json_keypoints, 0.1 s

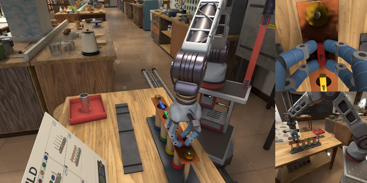R 897 74 144, 0 0 -100, 67 -74 -1, 8, tips 18 -13 146, 18 11 146, -18 14 146, -18 -10 146. Base. Camera 1343 219 572, -71 -51 -48, -57 82 -2
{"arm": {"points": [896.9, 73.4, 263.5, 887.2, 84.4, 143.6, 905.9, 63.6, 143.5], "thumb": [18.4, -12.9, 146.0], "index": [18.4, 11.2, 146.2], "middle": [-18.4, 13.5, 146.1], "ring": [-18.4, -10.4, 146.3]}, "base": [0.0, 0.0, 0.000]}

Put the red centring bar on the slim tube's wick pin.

{"arm": {"points": [896.9, 73.4, 263.6, 886.8, 84.8, 143.7, 906.3, 63.2, 143.5], "thumb": [18.4, -13.1, 145.6], "index": [18.4, 11.9, 146.1], "middle": [-18.4, 13.7, 145.7], "ring": [-18.4, -11.3, 146.2]}, "base": [-0.1, 0.0, 0.000]}
